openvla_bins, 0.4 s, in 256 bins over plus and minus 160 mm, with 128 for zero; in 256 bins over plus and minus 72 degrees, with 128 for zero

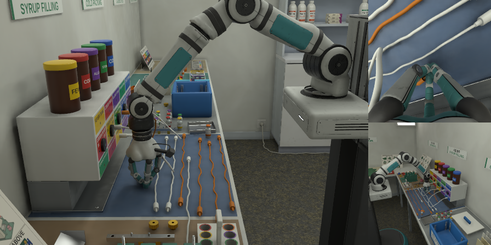R -120 186 1166, 4 94 33, -99 7 -9, 3, tips 0 -4 147, 8 1 151, -2 5 144, -11 14 144, -13 -4 143. Base. Camera 1375, -2 -94 -33

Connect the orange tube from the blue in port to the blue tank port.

126 121 126 127 129 128 28 128 106 133 153 121 135 139 146 134 121 137 132 117 124 133 128 128 128
